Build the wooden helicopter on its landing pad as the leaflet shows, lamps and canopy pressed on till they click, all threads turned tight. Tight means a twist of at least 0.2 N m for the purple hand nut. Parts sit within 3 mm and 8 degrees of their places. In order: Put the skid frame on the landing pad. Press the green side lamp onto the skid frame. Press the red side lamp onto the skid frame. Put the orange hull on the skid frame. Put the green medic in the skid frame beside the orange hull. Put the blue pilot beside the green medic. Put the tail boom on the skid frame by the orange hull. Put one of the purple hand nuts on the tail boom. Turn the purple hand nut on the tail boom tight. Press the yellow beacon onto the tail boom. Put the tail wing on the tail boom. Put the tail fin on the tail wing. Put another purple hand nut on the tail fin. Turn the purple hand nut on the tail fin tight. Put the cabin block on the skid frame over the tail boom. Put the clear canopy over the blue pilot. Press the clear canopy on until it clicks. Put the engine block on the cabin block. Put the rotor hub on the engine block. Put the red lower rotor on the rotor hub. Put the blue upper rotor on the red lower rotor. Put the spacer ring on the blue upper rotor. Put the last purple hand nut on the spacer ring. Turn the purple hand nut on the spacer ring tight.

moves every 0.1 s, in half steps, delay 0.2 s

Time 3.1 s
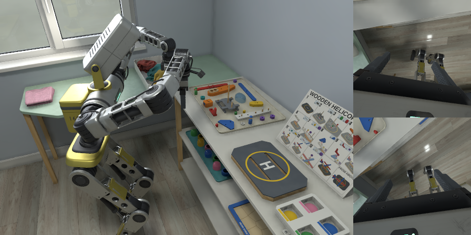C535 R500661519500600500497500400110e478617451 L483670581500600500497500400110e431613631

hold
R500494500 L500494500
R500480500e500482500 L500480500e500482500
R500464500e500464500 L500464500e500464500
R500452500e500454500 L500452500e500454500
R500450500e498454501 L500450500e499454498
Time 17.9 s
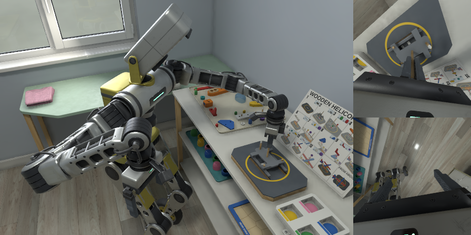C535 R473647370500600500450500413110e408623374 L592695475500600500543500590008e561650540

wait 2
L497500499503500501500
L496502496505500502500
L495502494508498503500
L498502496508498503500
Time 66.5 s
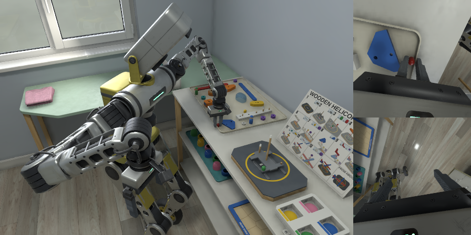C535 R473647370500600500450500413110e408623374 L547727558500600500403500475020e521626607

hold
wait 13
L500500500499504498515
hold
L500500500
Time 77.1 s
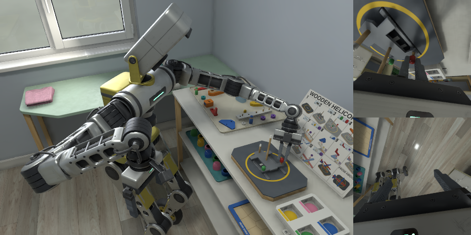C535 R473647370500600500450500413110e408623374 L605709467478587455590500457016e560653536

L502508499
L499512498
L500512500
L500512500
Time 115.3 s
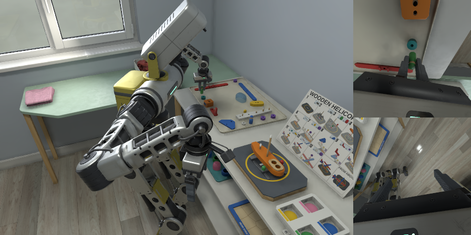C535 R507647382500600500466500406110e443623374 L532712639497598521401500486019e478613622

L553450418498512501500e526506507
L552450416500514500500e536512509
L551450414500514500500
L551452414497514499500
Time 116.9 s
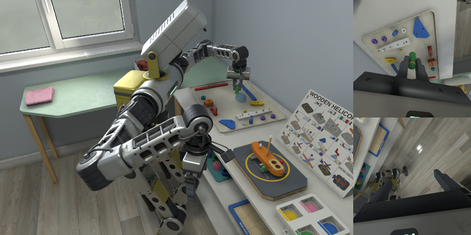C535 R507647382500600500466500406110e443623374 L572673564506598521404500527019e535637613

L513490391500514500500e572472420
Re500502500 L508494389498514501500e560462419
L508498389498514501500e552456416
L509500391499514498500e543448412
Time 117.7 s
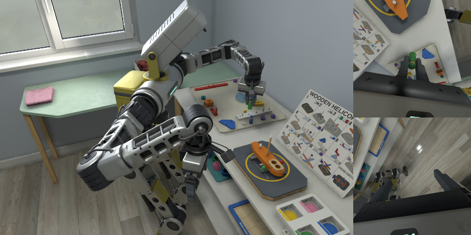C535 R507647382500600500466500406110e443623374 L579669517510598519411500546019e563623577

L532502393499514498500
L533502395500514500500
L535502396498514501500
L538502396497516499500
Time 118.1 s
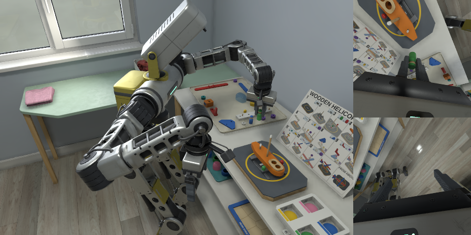C535 R507647382500600500466500406110e443623374 L584668494511598518416500554019e567618555

L538506405497514499500
L533512417500512500500
L524530439
L514550462
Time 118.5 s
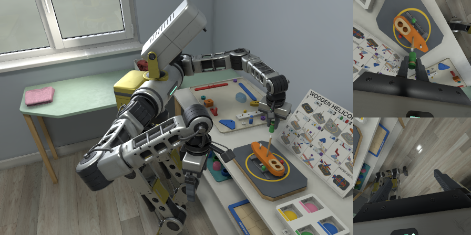C535 R507647382500600500466500406110e443623374 L592669473513598517422500562019e565619533

L509564482497502499500e497532486
L504568496e504528498
L501568502
L498568501
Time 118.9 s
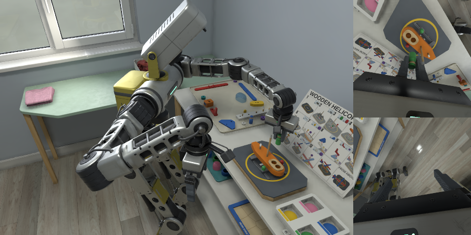C535 R507647382500600500466500406110e443623374 L595678463514598516424500565019e561625521

L500566500
L500562500
L500548500
L500532500
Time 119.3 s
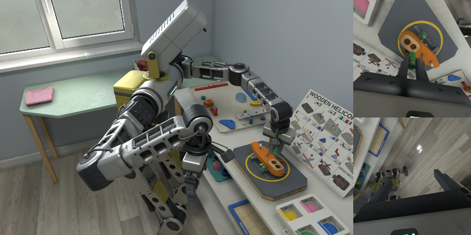C535 R507647382500600500466500406110e443623374 L596692463514598516424500565019e562632521

L500516500
hold
hold
hold
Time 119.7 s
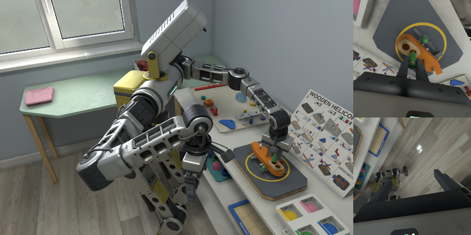C535 R507647382500600500466500406110e443623374 L596700463514598516424500565019e561636521

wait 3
L500502500
hold
L500506500
L500510500
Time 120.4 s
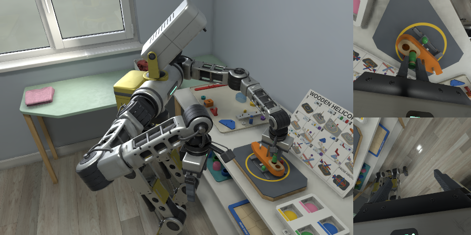C535 R507647382500600500466500406110e443623374 L596700463514598516424500565019e562636521

L500512500
L500512500
L498512501
L498512501
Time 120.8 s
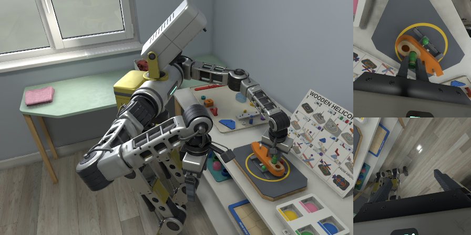C535 R507647382500600500466500406110e443623374 L596702463514598516424500565019e561637521

L500512500
L502512499
L500510500
L500510500
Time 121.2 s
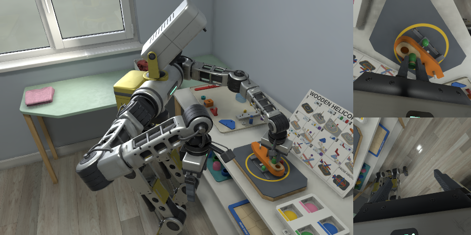C535 R507647382500600500466500406110e443623374 L596705463514598516424500565019e561638520

L500510500
L500508500
L500506500
L500506500
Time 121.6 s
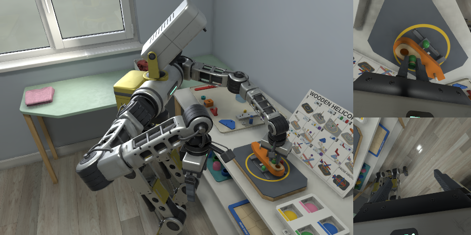C535 R507647382500600500466500406110e443623374 L596707463514598516424500565019e561640520

hold
hold
hold
L500500500500500500514
hold
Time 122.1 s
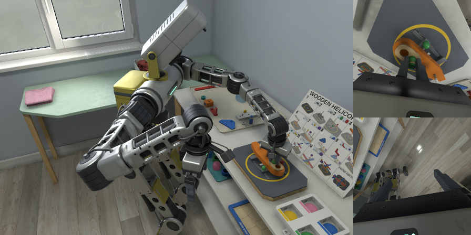C535 R507647382500600500466500406110e443623374 L596707463514598516424500565019e561640520

hold
hold
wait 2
L500482500
L500458500
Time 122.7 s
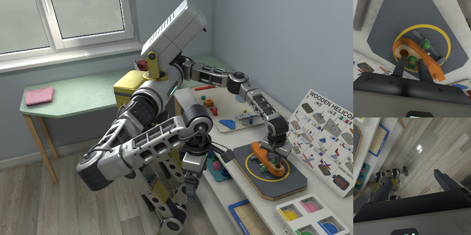C535 R507647382500600500466500406110e443623374 L596707463514598516424500565033e561640520

L500428500
L500408500
L501394502
L498394510
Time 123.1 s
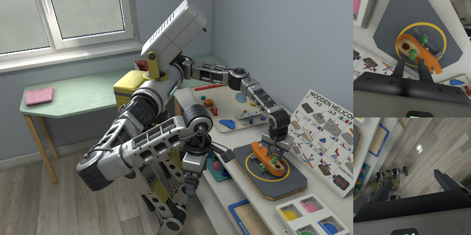C535 R507647382500600500466500406110e443623374 L596697463514598516424500565033e562636521

L498416541499498503500e514452551
L499448574497496504509e524464589
L500480600496494504500
L500504609496494504500
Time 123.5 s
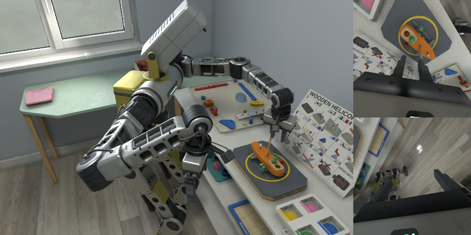C535 R507647381500600500466500406110e443623374 L595677469513598515424500565035e563625526

L499520610496496504500
L498530608496496504500
L498540608496494506500e491516609
L499546606496494506500
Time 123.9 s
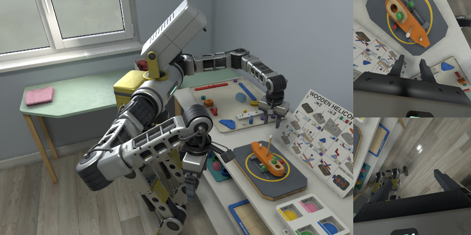C535 R507647382500600500466500406110e443623374 L595678492510599511422501562042e568625551

L499546601494496505500
L499548601494496505500
L499550601496496504500
L499550601496494504500
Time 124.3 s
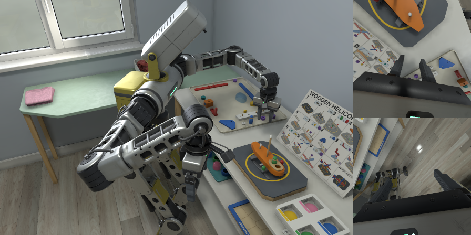C535 R507647382500600500466500406110e443624374 L595687514506600508419501559042e565629574

L499548601496494504500
L499548601496496504500e451512573
L500548598495496503500e451506564
L499546597495494503500
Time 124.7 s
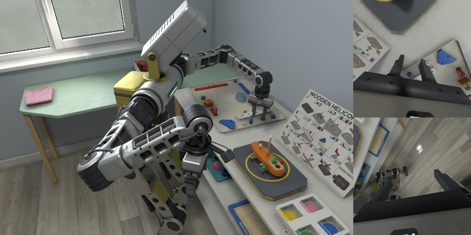C535 R507647382500600500466500406110e443624374 L594698535503600504417500556042e556635592

L498542586497496504500
L499534570497496504500
L500524549
L500516531498498501500
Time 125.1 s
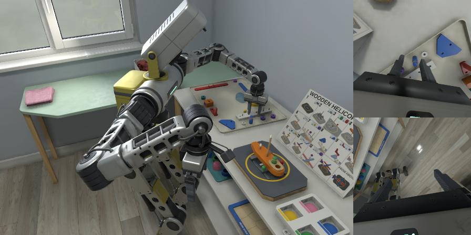C535 R507647382500600500466500406110e443623374 L594707555500600501415500553042e546636604

L501506515
L501502506
hold
hold
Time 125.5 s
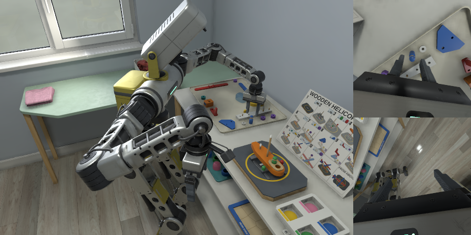C535 R507647382500600500466500406110e443623374 L594710561500600500415500552042e543637608

hold
L502514508500500500497
L504532513502502499497
L504544512
L502546504
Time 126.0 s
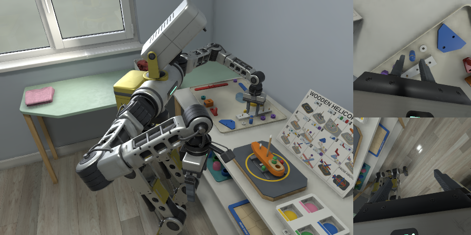C535 R507647382500600500466500406110e443623374 L594712562500600500415500552039e543637608

L498538501
L498528501
L500514500
hold
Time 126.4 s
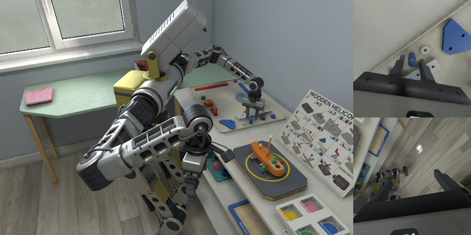C535 R507647382500600500466500406110e443623374 L595721563500600501415500553039e544640606

hold
L500500500500500500462
hold
hold
hold
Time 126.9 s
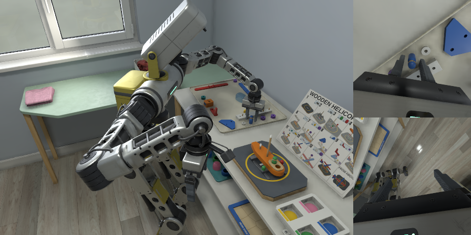C535 R507647382500600500466500406110e443623374 L595722563500600501415500553027e544640606

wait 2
L500482496
L501462488
L502444468500496500500
L503436443500492500500
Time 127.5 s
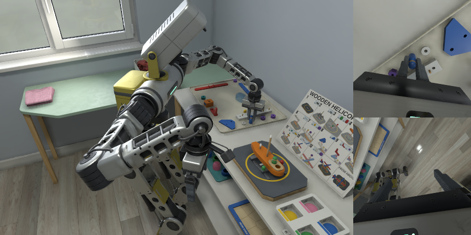C535 R507647382500600500466500406110e443623374 L595721563500600501415500553019e544640606

L503436420500490500500e532480471
L502442410500486500500
L502444405498482501500
L503446403498480501500
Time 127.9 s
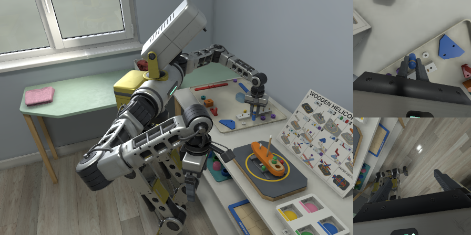C535 R507647382500600500466500406110e443623374 L595708552500600500413500549019e548637603

L504446404500482500500
L504446404500482500500
L503444403500482500500
L501446403500482500500e534476425
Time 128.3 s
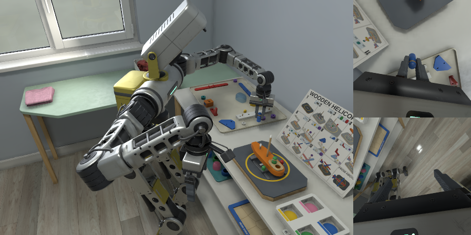C535 R507647382500600500466500406110e443623374 L596696531500600500407500537019e557634591

L502446405499482498500e532474420
L504446404500482500500e524472419
L503446403498482501500
L503448403500482500500
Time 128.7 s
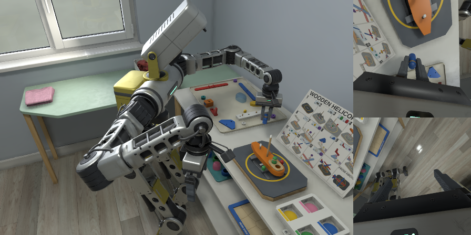C535 R507647382500600500466500406110e443623374 L596685511500600500403500524019e564630575

L502454401499482498500
L503462398499484498500
L503474394499484498500
L504482391499482498500
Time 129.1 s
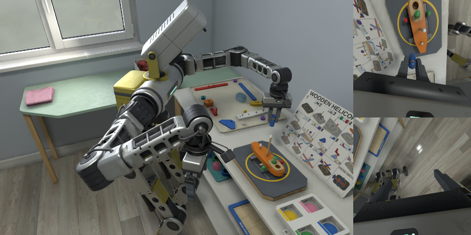C535 R507647382500600500466500406110e443623374 L597674490500600500401500511019e568625555

L504492395499482498500e475492385
L503504407500484500500e466498390
L502526432500490500500e469512419
L502550459499496498500e482524455
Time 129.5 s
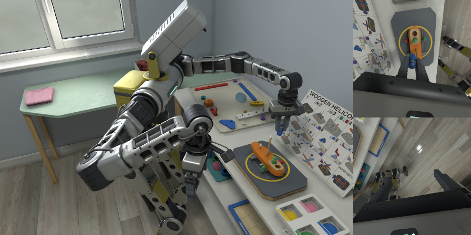C535 R507647382500600500466500406110e443623374 L597669467500600500400500498019e565622531

L505564482e496532482
L502568495e502536499
L502568499e503532501
L501568502
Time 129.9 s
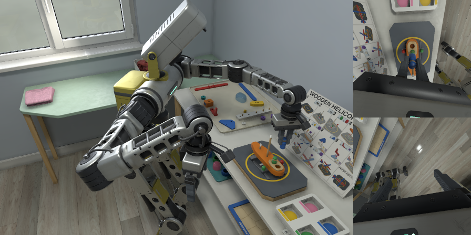C535 R507647382500600500466500406110e443623374 L598678457501600500400501493019e560627518

L500566500
L500562500
L500548500
L500534500
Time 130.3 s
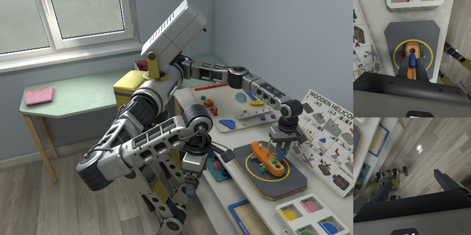C535 R507647382500600500466500406110e443623374 L598692457501600500400501493019e561634519

L500516500
hold
L500500500
hold
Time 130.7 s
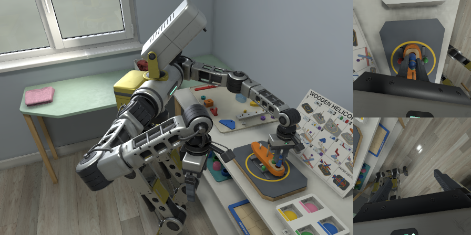C535 R507647382500600500466500406110e443623374 L598700457501600500400501493019e560638518

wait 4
L498498501
L498502501
L501506502
L501512502
L500512500
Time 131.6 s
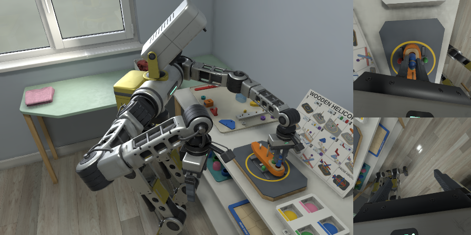C535 R507647382500600500466500406110e443623374 L598700457501600500400501493019e560638518

L500512500
L500512500
L500512500
L500512500
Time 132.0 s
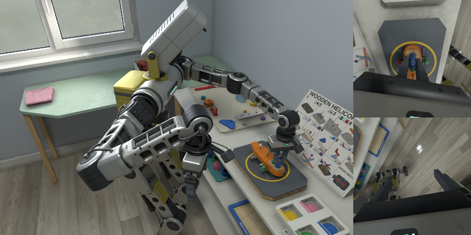C535 R507647382500600500466500406110e443623374 L598703457501600500400501493019e560639518

L500512500
L500512500
L500512500
L500510500
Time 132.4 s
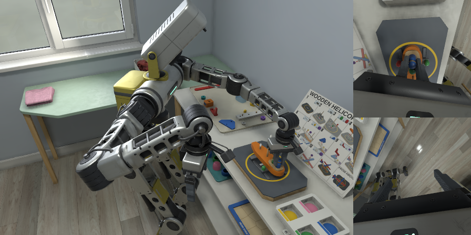C535 R507647382500600500466500406110e443623374 L598705457501600500400501493019e560641518

L499506498
L499504498
L500504500
L501504502
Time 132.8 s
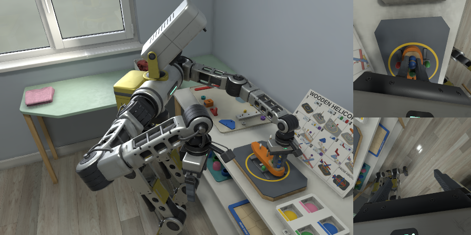C535 R507647382500600500466500406110e443623374 L598707457501600500400501493019e559642517

hold
hold
L500502500500500500514
hold
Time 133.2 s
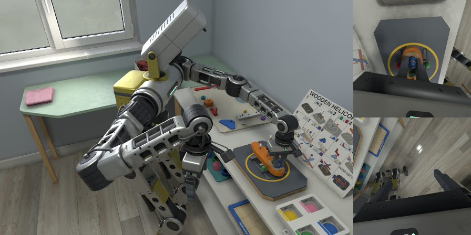C535 R507647382500600500466500406110e443623374 L598708457501600500400501493019e559642517

hold
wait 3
L500482500
L500460500
L502430499
